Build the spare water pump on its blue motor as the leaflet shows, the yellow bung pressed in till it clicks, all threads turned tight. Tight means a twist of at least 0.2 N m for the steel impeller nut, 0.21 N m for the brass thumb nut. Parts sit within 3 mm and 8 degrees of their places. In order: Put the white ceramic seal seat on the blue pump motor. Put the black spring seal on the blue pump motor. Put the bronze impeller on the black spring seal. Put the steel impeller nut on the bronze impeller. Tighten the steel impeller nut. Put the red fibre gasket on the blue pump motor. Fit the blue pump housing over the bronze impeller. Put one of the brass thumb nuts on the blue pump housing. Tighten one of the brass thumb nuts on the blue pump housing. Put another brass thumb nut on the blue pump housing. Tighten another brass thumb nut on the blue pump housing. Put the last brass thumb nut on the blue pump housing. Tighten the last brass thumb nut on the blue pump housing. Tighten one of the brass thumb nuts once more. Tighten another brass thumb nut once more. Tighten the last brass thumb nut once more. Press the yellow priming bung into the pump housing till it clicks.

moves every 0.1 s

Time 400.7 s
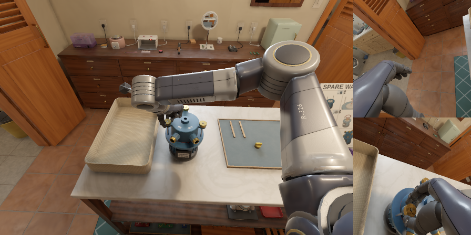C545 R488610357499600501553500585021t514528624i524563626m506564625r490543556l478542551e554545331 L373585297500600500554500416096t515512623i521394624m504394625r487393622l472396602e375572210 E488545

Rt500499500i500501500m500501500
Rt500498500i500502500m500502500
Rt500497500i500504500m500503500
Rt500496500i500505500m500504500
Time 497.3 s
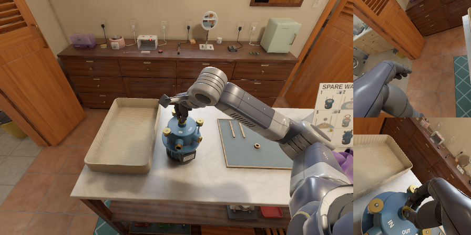C545 R501606357499600500465500594002t516539624i523556625m507555625r490543556l478542551e583590319 L373585297500600500554500416096t515512623i521394624m504394625r487393622l472396602e375572210 E488545

hold
R500505501
R500504502
R500503504
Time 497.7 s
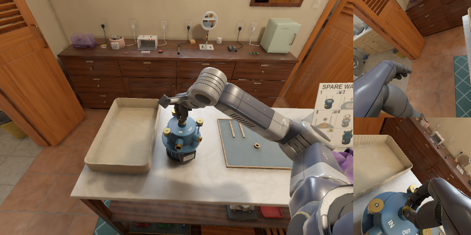C545 R501606357499600500465499594002t516539624i523556625m507555625r490543556l478542551e583590319 L373585297500600500554501416096t515512623i521394624m504394625r487393622l472396602e375572210 E488545

hold
hold
R501502503t502526488m499489494
R502503504
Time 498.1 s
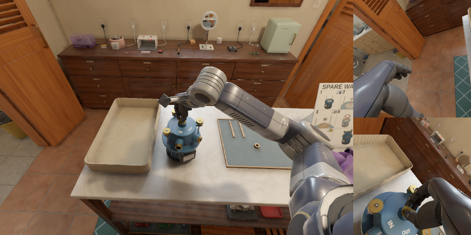C545 R501606357500600500465500594003t515538624i523556625m507555625r490543556l478542551e582590319 L373585297500600500554501416096t515512623i521394624m504394625r487393622l472396602e375572210 E488545

R501505504
R501505504
R502505503
hold
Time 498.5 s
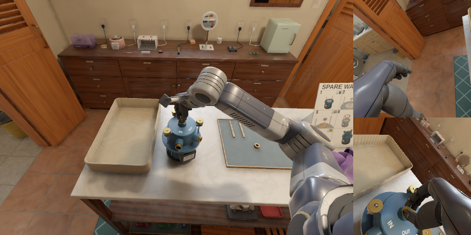C545 R501606358499600500465499594002t515538624i523555625m507555624r490543556l478542551e583591319 L373585297500600500554501416096t515512623i521394624m504394625r487393622l472396602e375572210 E488545

R502506503
R502506502
hold
hold
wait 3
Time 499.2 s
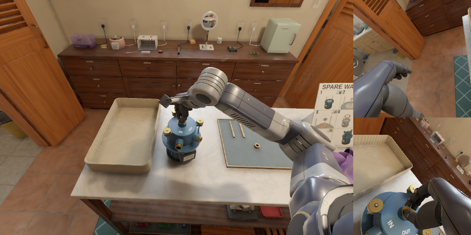C545 R501606357499600501465499594002t515538624i523555625m507555624r490543556l478542551e583591319 L373585297500600500554501416096t515512623i521394624m504394625r487393622l472396602e375572210 E488545

R502505502
R503504503
hold
R503505502
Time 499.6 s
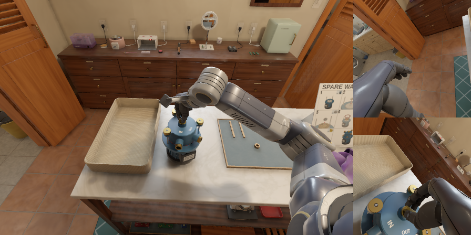C545 R502606357499600500465499594002t515538624i523555625m507555624r490543556l478542551e583591319 L373585297500600500554500416096t515512623i521394624m504394625r487393622l472396602e375572210 E488545

R502506502
R502506502
hold
R503505502
R503504501
R502505501
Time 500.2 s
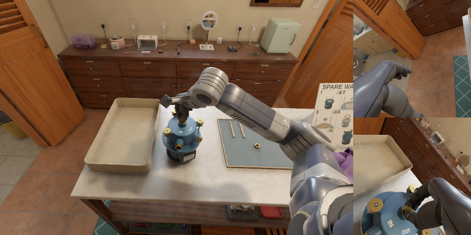C545 R502606357499600500465499594002t515538624i523556625m507556624r490543556l478542551e583591318 L373585297500600500554500416096t515512623i521394624m504394625r487393622l472396602e375572210 E488545

hold
R502506501
hold
hold
R503504501
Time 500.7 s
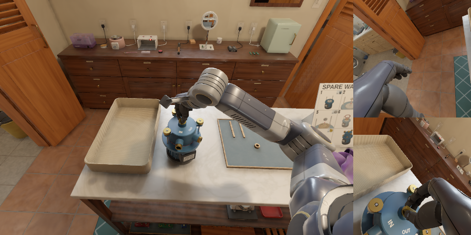C545 R502606357499600501465499594002t515539624i523556625m507556624r490543556l478542551e583591318 L373585297500600500554501416096t515512623i521394624m504394625r487393622l472396602e375572210 E488545

R503504500
R502504500
R501503500
R501503499
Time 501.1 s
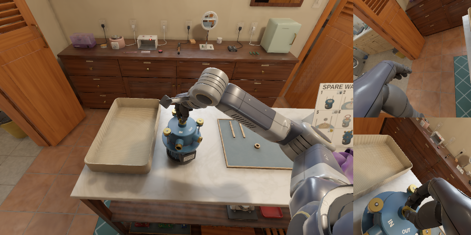C545 R502606356499600500465499594002t515539624i523556625m507556625r490543556l478542551e583591318 L373585297500600500554500416096t515512623i521394624m504394625r487393622l472396602e375572210 E488545

hold
R500502500
R500503500
R501504501
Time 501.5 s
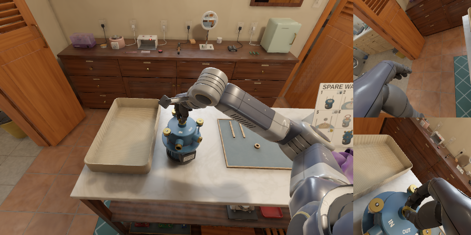C545 R501606356499600500465499594002t515539624i523556625m507556625r490543556l478542551e583591318 L373585296500600500554500416096t515512623i521394624m504394625r487393622l472396602e375572209 E488545

R501505501
R501506501
hold
R500506501
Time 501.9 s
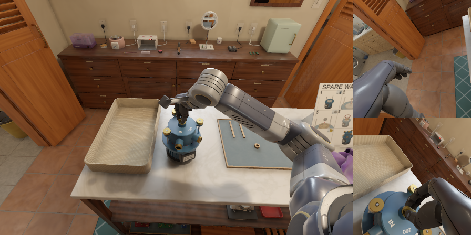C545 R501606357499600501465499594002t515539624i523556625m507556625r490543556l478542551e583591318 L373585297500600500554501416096t515512623i521394624m504394625r487393622l472396602e375572210 E488545

R499504502
R499504502
R500505501
R501506501
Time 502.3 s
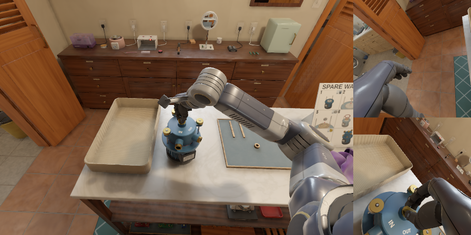C545 R501606357499600501465499594002t515539624i523556625m507556625r490543556l478542551e582591319 L373585297500600500554501416096t515512623i521394624m504394625r487393622l472396602e375572210 E488545

hold
R501507501
R501506501
R500505502
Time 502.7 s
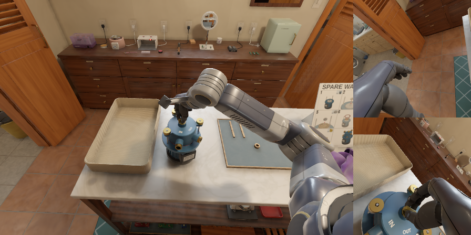C545 R501606357499600501465499594002t515539624i523556625m507556624r490543556l478542551e583591319 L373585297500600500554501416096t515512623i521394624m504394625r487393622l472396602e375572210 E488545

R499504502
R499505502
R500506502i498487494m498489495
R500507502
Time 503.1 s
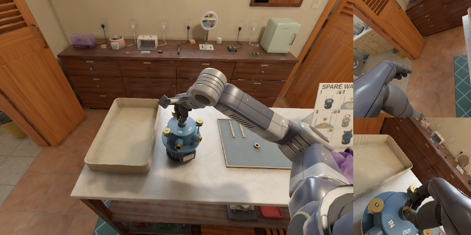C545 R501606357499600501465499594002t515538624i523555625m506556624r490543556l478542551e582591319 L373585297500600500554501416096t515512623i521394624m504394625r487393622l472396602e375572210 E488545

R500509502
hold
R501510501i498488495m500490496
R501511501
R501512502
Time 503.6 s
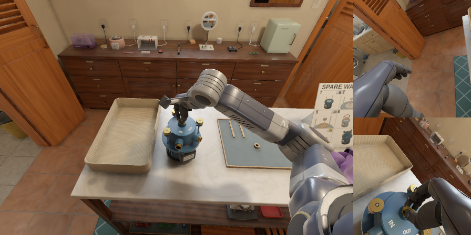C545 R501607357499600501465499594002t515539624i524555625m505556625r490543556l478542551e583592319 L373585297500600500554501416096t515512623i521394624m504394625r487393622l472396602e375572211 E488545

Rt504526488i496487495m500488494
R501512502498500499500
R501511502497500499500
R501503503500500500500
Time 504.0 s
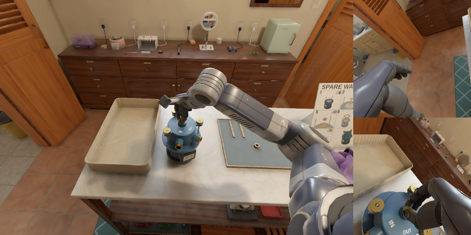C545 R501607358499600500465500594002t514539624i523556625m505556625r490543556l478542551e582592319 L373585297500600500554501416096t515512623i521394624m504394625r487393622l472396602e375572211 E488545

hold
hold
hold
hold
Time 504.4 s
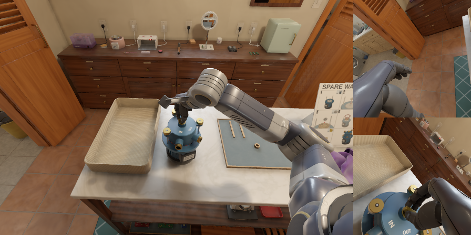C545 R501606357499600501465499594003t514538624i522555625m505556625r490543556l478542551e582592319 L373585297500600500554501416096t515512623i521394624m504394625r487393622l472396602e375572210 E488545

R502502503
hold
R502501503
R502500503
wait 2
R502502502
hold
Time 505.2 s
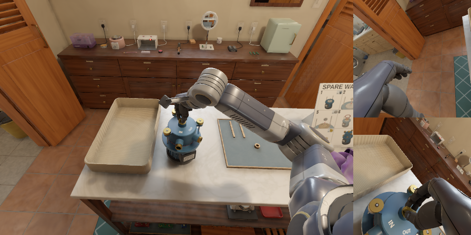C545 R501606357499600501465499594003t515538624i522555625m505556625r490543556l478542551e583592318 L373585297500600500554500416096t515512623i521394624m504394625r487393622l472396602e375572210 E488545

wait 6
Rt502519492i499491496m500492496
Rt500506498i500497499m500497499
Rt500499500i500501500m500501500
Rt500498500i499502500m500502500
R501502501t500497500i499503500m500503500
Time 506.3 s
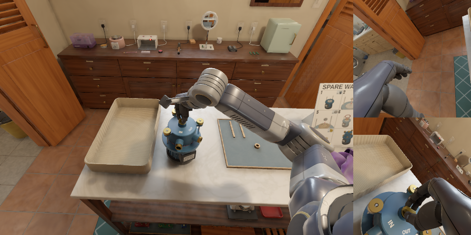C545 R502606357499600501465499594007t515536624i522558625m505558625r490543556l478542551e583592318 L373585297500600500554500416096t515512623i521394624m504394625r487393622l472396602e375572210 E488545

R501502501t500496500i500504500m500504500r500500501
Rt500492500i501508500m500508500r500499502l500499501
Rr500498506l501498505
Rm501504500r500499504l500498504
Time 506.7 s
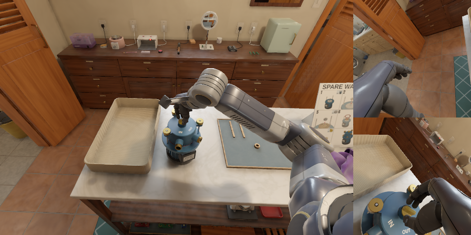C545 R501606357499600501465499594023t515528624i523565625m505566625r490541560l479540554e583592318 L373585297500600500554500416096t515512623i521394624m504394625r487393622l472396602e375572210 E488545

Rr500499506l501498504
R501501502r500499505l501498503
R501495502
R501488502l500500502
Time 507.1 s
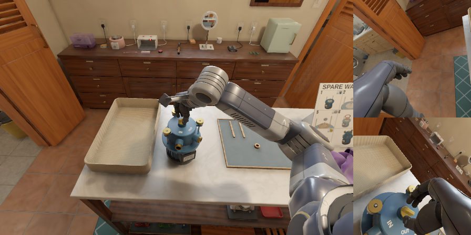C545 R501604357499600501465499594024t515527624i523566625m506566625r490540565l479538558e582591319 L373585297500600500554500416096t515512623i521394624m504394625r487393622l472396602e375572210 E488545

R501481502r500500501
R501478502
R501480502l500501501
R501485502
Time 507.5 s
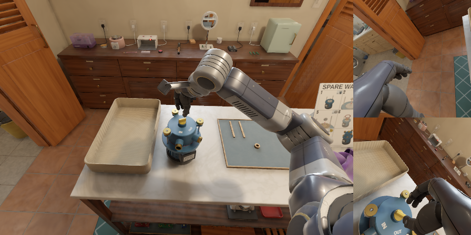C545 R501595357499600501465499594024t515527624i523566625m506566625r490540566l479539559e581586322 L373585297500600500554500416096t515512623i521394624m504394625r487393622l472396602e375572210 E488545

R501493502
hold
hold
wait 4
R511498500500497500500e503491501
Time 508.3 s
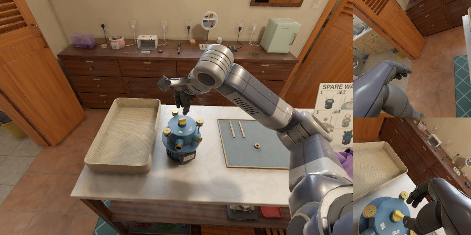C545 R501593357499600501465499594024t515527624i523566625m506566625r490540566l479539559e580584322 L373585297500600500554500416096t515512623i521394624m504394625r487393622l472396602e375572210 E488545

R523492499500495500500e513491496
R534486498499493500500e520493491
R540484496499491500500e521493488
R539487496499491500500
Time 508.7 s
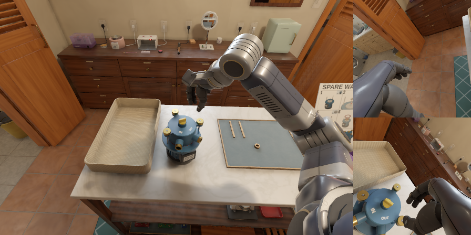C545 R515587355499600501456499590024t515527624i523566625m506566625r490540566l479539559e590584316 L373585297500600500554500416096t515512623i521394624m504394625r487393622l472396602e375572210 E488545

R534492498499492499500
R523500500499493499500
R513508500500495500500
R506508501500498500500
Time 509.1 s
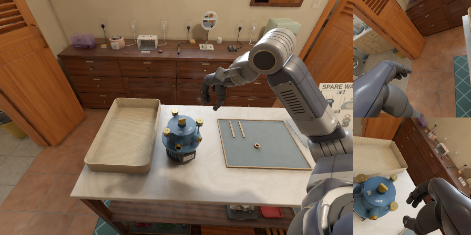C545 R525586354500600500447500585024t515527624i523566625m506566625r490540566l479539559e596587310 L373585297500600500554500416096t515512623i521394624m504394625r487393622l472396602e375572210 E488545

R503504502
hold
hold
hold
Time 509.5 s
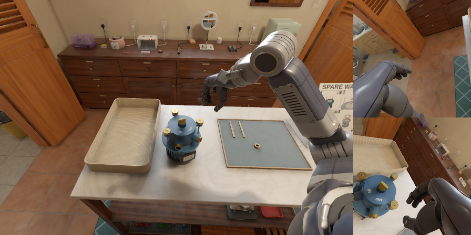C545 R525587354500600500446500584024t515527624i523566625m506566625r490540566l479539559e596588310 L373585297500600500554500416096t515512623i521394624m504394625r487393622l472396602e375572210 E488545

hold
hold
hold
hold
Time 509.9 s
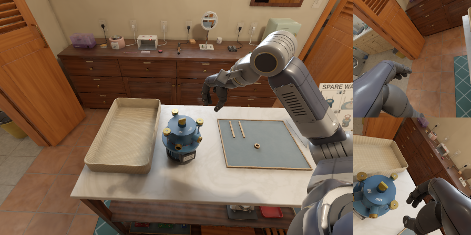C545 R525587354500600500446500584024t515527624i523566625m506566625r490540566l479539559e596588310 L373585297500600500554500416096t515512623i521394624m504394625r487393622l472396602e375572210 E488545

done
